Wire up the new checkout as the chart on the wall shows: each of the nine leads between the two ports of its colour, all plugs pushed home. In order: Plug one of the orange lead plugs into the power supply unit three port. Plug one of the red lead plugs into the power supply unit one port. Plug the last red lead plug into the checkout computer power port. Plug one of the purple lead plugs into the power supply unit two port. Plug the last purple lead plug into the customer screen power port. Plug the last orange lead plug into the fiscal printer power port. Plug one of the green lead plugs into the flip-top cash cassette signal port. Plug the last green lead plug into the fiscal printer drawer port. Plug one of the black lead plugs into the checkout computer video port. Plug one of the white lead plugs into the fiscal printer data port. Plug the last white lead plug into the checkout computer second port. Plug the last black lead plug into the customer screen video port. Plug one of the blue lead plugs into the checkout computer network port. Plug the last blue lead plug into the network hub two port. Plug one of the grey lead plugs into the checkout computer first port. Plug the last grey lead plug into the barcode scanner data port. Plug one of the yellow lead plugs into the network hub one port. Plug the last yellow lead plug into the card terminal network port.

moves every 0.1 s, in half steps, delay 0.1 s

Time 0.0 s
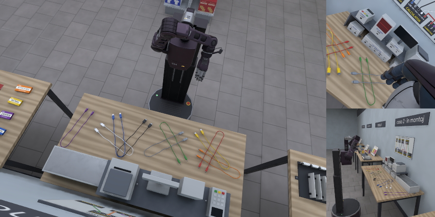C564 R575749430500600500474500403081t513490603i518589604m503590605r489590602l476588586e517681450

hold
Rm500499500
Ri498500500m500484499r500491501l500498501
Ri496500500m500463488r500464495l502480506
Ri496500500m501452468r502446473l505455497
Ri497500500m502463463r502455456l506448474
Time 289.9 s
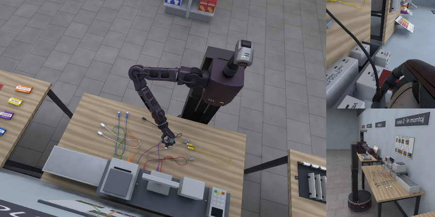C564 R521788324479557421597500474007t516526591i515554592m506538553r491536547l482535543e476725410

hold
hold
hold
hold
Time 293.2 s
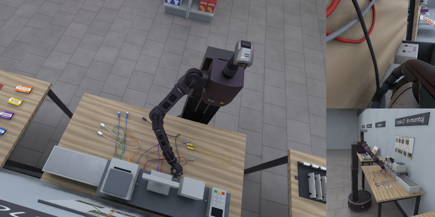C564 R539848287482569430598504478007t516526591i515554592m506538553r491536547l482535543e506771368

R499498492
R499498492
R496498491t501523483i505477485
R495500489
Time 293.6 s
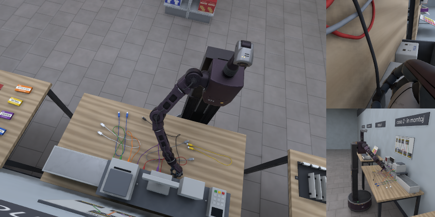C564 R539847286482569430598503478007t517526590i515554592m506538553r491536547l482535543e507771367

R494500487
R494500487501500502500
hold
hold
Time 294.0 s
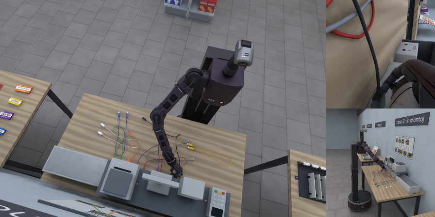C564 R539847286482570430598504479007t517526590i515554592m506538553r491536547l482535543e507771366

R502500499
R506500508
hold
R503502501
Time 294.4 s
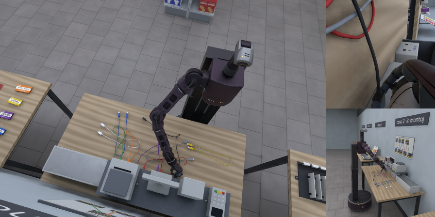C564 R540848287482570431598504478007t517526590i515554592m506538553r491536547l482535543e506771367

R502498495
R501498493
R499498494
R497500493
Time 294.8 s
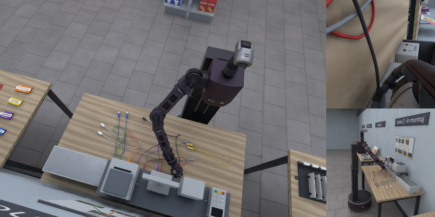C564 R540848286482570431598504478007t517526590i515554592m506538553r491536547l482535543e507771366

R496500491
R494498487t500523483i505476483
hold
hold
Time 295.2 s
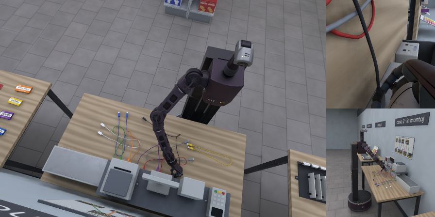C564 R539847286482570431598504479007t517526590i515554592m506538553r491536547l482535543e507771366

hold
R493500488
R491500484
R489498479
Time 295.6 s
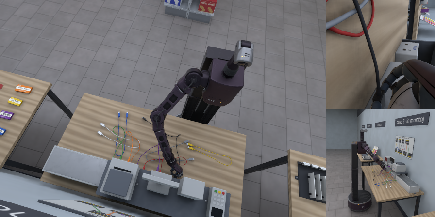C564 R539848286482570431598504479007t516526590i515554592m506538553r491536547l482535543e507771365

R488498477i504477484
hold
Rt501523485i504477483
hold
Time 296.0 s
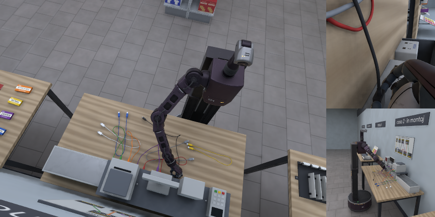C564 R539847284482570430598504479007t516527590i516554592m506538553r491536547l482535543e508770364

hold
R496498495t501512494i502486493
R499498503t500500499i500499500
R500500504t500498500i500502500
R500500504500500500500t499496500i499505500
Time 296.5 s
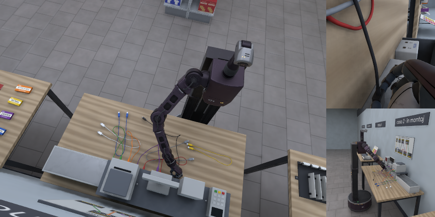C564 R539847284482570430598504478008t517526590i516554592m506538553r491536547l482535543e507770365

Rt499491500i499508499m500499502r500500501l500500501
R502494506t498492501i498508499m500499506r500500503l500500503
R509476520t498495500i498504499m500499507r500499503l500499503
R514450538i499500500m500499506r500498506l501498505
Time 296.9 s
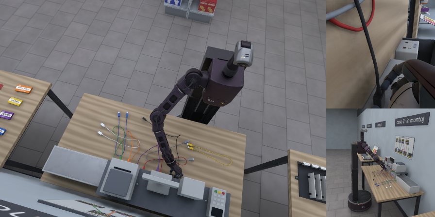C564 R538847285482569430598504478019t515518590i515563591m506537556r491536549l481535545e505769366

R516420556t499500500m500500504r500499503
R517396565i500498500m500500503r500500503l500500502
R516380558r500500502l500500501
R515374546l500500501e439406511
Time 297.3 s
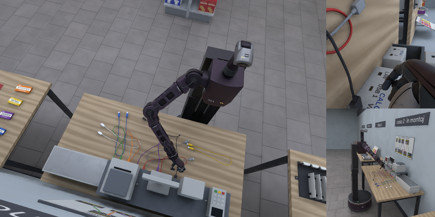C564 R541830296482569430598504478019t514517590i514562591m506536562r492535553l482534548e491757373

R512376534l501499502
R509384526
R509406520r500499501
R507430517
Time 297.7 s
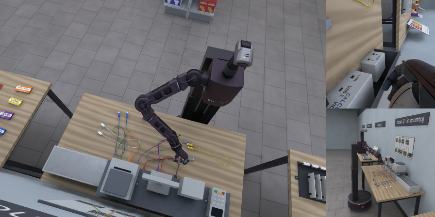C564 R543806303482569430598504478019t514517590i514561591m506536562r492534555l482533550e483741374

R504462509
R503484503
hold
hold
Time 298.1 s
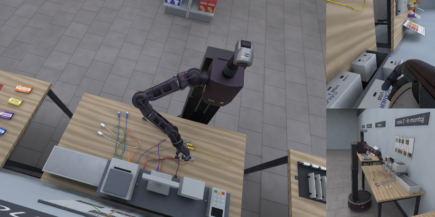C564 R544799304482569430598504478019t514517590i514561591m506536562r492534555l482533550e482737375

hold
B498497500
B494488500
B487476500
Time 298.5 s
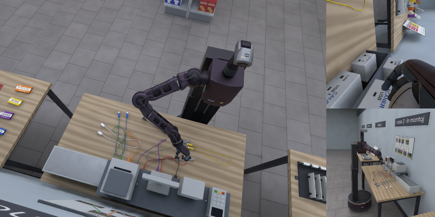C564 R543799305482570431598504479019t514517590i514561591m506536562r492534555l482533550e480737377

B480465500
B475456500
B472449500
B471447501
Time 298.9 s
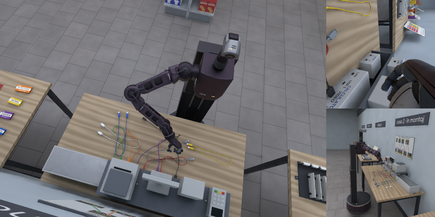C564 R527799320482569430598504478019t514517590i514561591m506536562r492534555l482533550e465737390

B472449501
B474454500
B478461500
B484472500
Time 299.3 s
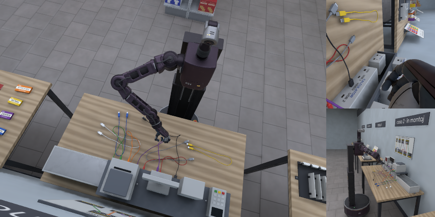C564 R510799335482569430598504479019t514517590i514561591m506536562r492534555l482533550e448737405

B491484500
hold
hold
hold
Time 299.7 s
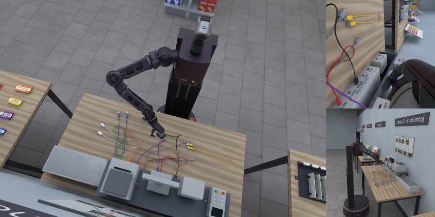C564 R507799338482569430598504479019t514517590i514561591m506536562r492534555l482533550e445738408

hold
hold
hold
hold
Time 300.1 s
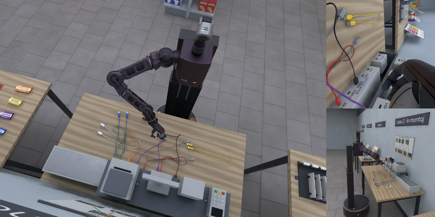C564 R506799338482569430598504479019t514517590i514561591m506536562r492534555l482533550e444737408

hold
R474498511500508500500
R441498525500518500500
R410498539500530500500
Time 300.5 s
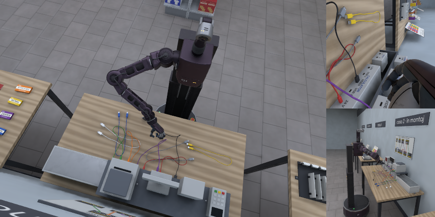C564 R501799340478570432596504473019t514517590i514561591m506536562r492534555l482533550e443737413

R399498544500538500500
R395498543500544500500
R396498543498548501500
R399498539498550501500
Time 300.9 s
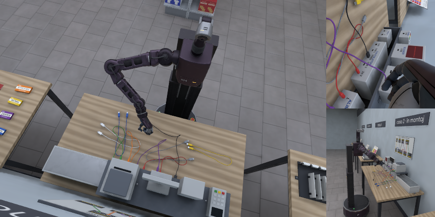C564 R479799349460570440585503447019t514517590i514561591m506536562r492534555l482533550e439733430

R401498538498552501500
R405498537500554500500
R407498536500554500500
R408498535500556500500
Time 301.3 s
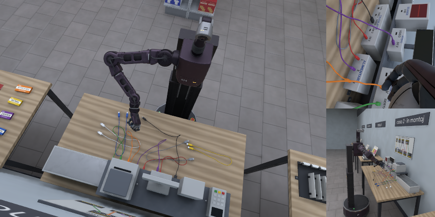C564 R459799357442570458560503420019t514517590i514561591m506536562r492534555l482533550e439729439

R408498533498556501500
R409498533498556501500
R408498533498554501500
R408498533500554500500
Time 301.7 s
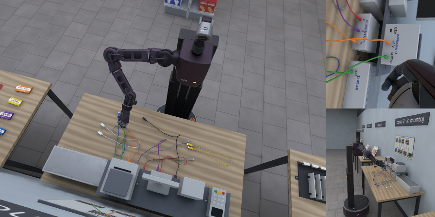C564 R440798364430570482526501404019t514517590i514561591m506536562r492534555l482533550e439726442

R408500533500556500500
R408510533501556502500
R409524531499554503500
R418550527499552503500
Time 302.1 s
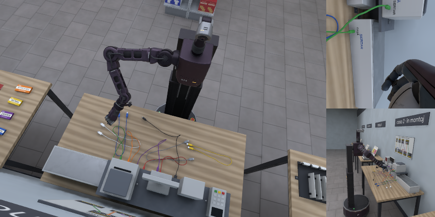C564 R421800372429569509489501401019t514517590i514561591m506536562r492534555l482533550e439726441

R430574524500552500500e503544451
R448598516500550500500
R464608507500546500500
R478614505501540502500
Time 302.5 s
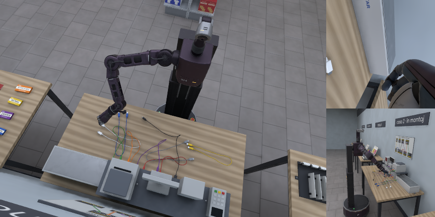C564 R409818377436570532456500410019t514517590i514561591m506536562r492534555l482533550e440738430

R483608505501534502500
R486592504500522500500
R491570504500510500500
R496540502
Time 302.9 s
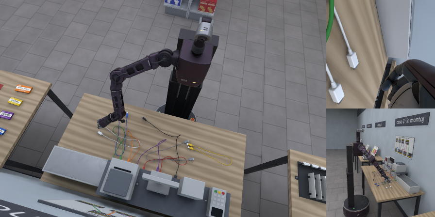C564 R405837378442569543441500420019t514517590i514561591m506536562r492534555l482533550e447752420

R503514501500500500500
hold
hold
hold
R502520499
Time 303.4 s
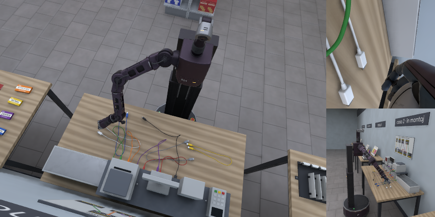C564 R405839378442569543440500420019t514517590i514561591m506536562r492534555l482533550e448753420

R502540499498500501500
R503554501
R502552499
R503546501
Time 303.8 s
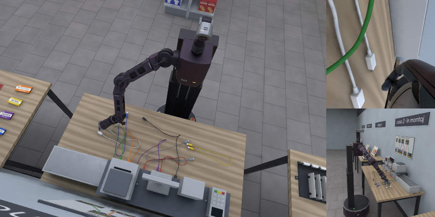C564 R405847378442570543440500420019t514517590i514561591m506536562r492534555l482533550e453761416

R503534501
R503518501
hold
hold
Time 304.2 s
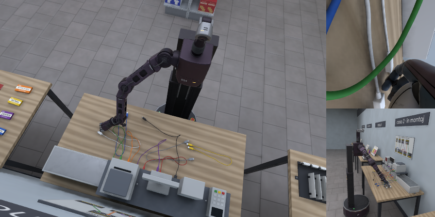C564 R405853378442569543440500420019t514517590i514561591m506536562r492534555l482533550e457765414

hold
Rt500505500i500495500
hold
hold
Ri500495500
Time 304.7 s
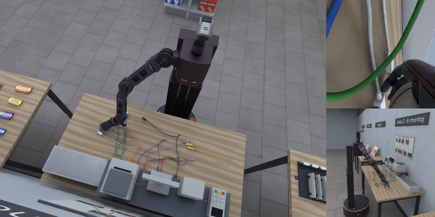C564 R405853378442569543440500420012t514522591i514557591m506536562r492534555l482533550e457765414

Rt500501500i500495500
Rt500498500i501495500
Rt500496500i501495500
Ri501495500
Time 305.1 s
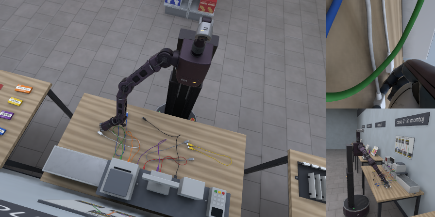C564 R405853378442569543440500420010t514521590i515551592m506536562r492534555l482533550e457765414

Rt500498500i500495500
Ri500495500
Ri500495500
Ri500499500
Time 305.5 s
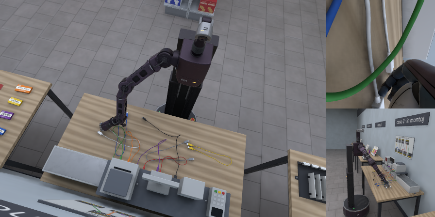C564 R405853378442569543440500420010t514519591i515546592m506536562r492534555l482533550e457765414

Rt501510497i502492495m500500499r500500499l500500499
Rt502520492i504485488m500500497r500500497l500500498
Rt502523490i504482485
Rt502518491i503483486m500500497l501500498
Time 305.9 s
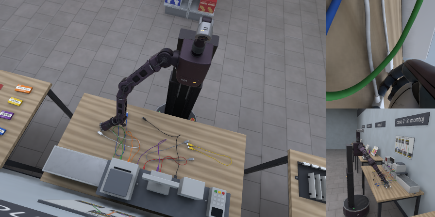C564 R405853378442569543440500420007t514522591i516547592m506536560r492534553l482533549e457765414

Rt501513493i503485489m500500497r500500498l501501498
Rt501511493i503485489r500500498
R500482500t501510494i503486490m500500497r500500498l500500498
R500448500500498500500t501512493i503483488r500500498l500500498e460452519
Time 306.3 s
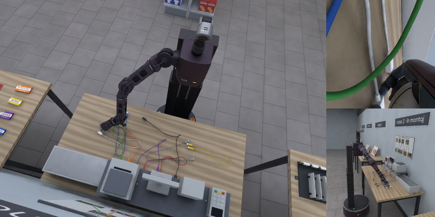C564 R405852378442569543441500420006t515523591i515548593m506536557r492534551l483533547e456764415

R501408502502492504500t500508495i503487491m500500497r500500498e440422537
R502380506505482507500t500509494i503485490r500500498l500500498e435402556
R501364508507474510500t501512493i504483488r500501498e442400567
R500360509507468512500t501515491i505481485m500501499l500501498e454400570
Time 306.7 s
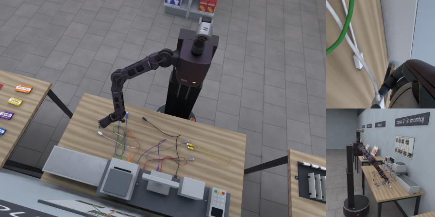C564 R405827379433565536452499412006t515523592i515548593m506536554r492534548l482533544e444747424

R498362510506464515500t501517489i505480483m500501499
R497364512507460517500t501520488i506478481r500501499
R495368513506458519500t501522486i506477479m500501499l500501499
R495368513504456520500
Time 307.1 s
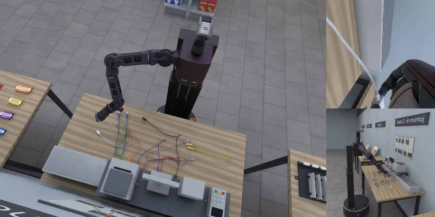C564 R403803380421557521474499403007t515524592i515548593m506538553r492535548l482534543e439728440

R495370513502456521500r499501499
R493372514501456522500
R493372514501454522500
R493372514498454520500e536426584
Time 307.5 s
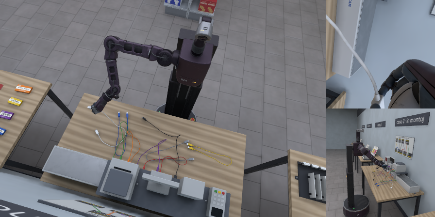C564 R402778382411545496504499400007t515524592i515548593m506538552r491536547l482535542e442711456

R493370514498456520500e544440588
R493368514495456519500e550456585
R492366512495456519500
R490366513495458518500
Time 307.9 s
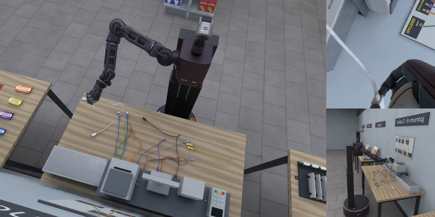C564 R400752383411533467534499406007t515524592i515548593m506538552r491536547l482535542e451702473

R488366514494464516500
R489372516495470513500
R490388513494476511500
R494410507494482507500
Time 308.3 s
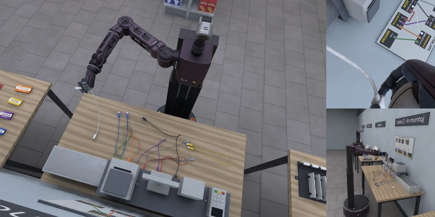C564 R398727386418523448554500416006t515524592i515548593m506538552r491536547l482535542e457713484

R498438501497488503500
R501468497
Rt500519486i506477480
Rt499515490i505481485m500500499r500501499
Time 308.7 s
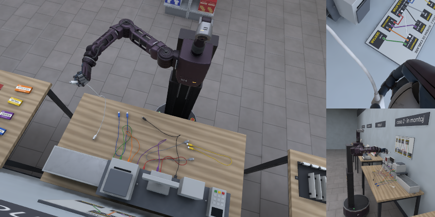C564 R397718386420521443558499419006t515524592i515548593m506538552r491536547l482535542e456715483

Rt498510493i503484489l500501499
Rt497507494i503486491
hold
R503500497m500500501l500500501
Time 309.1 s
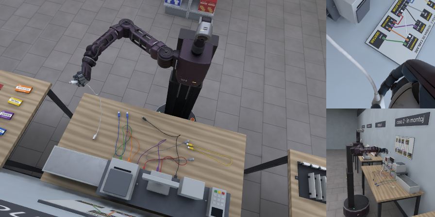C564 R397718387420521443558499418007t514524591i516548593m506538552r491537546l481536542e456715483

R502500495
hold
R503500497
hold
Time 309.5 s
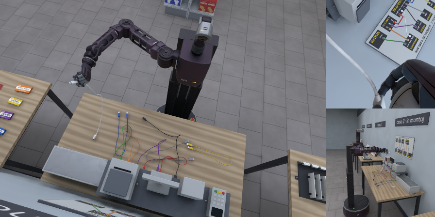C564 R397719386420521443558499418007t513524591i515549593m506538552r491537546l481536542e456715483

hold
hold
hold
hold
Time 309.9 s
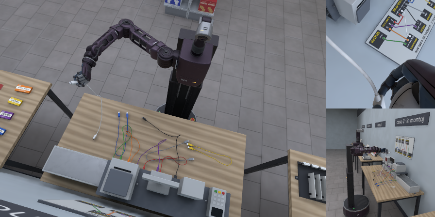C564 R397719386420521443558499418007t513524591i515549593m506538552r491537546l481536542e456715483

hold
hold
hold
hold
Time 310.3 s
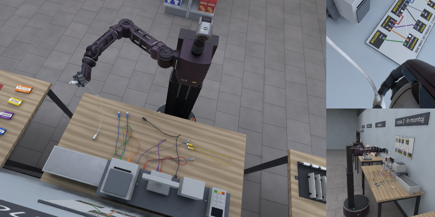C564 R397719386420521443558499418007t513524591i515549593m506538552r491537546l481536542e456715483

hold
Rt501507495i503486490r500500501l501499500
Re503480501
Re502468499
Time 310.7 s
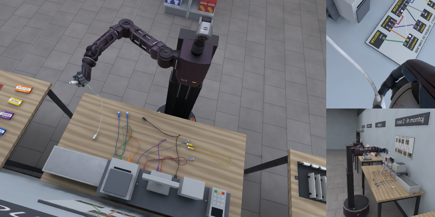C564 R397719386420521443558499418007t513524591i515549593m506538552r491537547l481535543e456713483

Re504462500
Re504466498
Re503470497
Re502470495
